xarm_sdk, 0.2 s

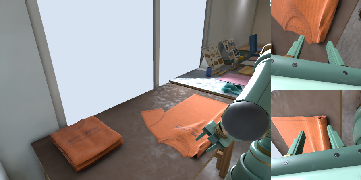R 222 -308 79, 53 0 -85, -85 -1 -53, 55. L 224 303 79, 53 0 -85, -85 -1 -53, 55. Base. Camera -24 945 632, 68 -62 -39, -69 -73 -5
right.set_servo_cartesian([222.0, -308.4, 78.7, -148.1, -0.2, -89.6])
right.set_gripper_position(423)
left.set_servo_cartesian([224.4, 302.6, 78.6, -148.1, -0.2, -89.6])
left.set_gripper_position(425)
base.move(0.0, 0.0, 0.0)

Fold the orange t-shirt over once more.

right.set_servo_cartesian([223.0, -308.3, 84.8, -149.6, -0.4, -89.6])
left.set_servo_cartesian([225.2, 302.7, 85.5, -149.8, -0.1, -89.6])
base.move(0.0, 0.1, 0.0)
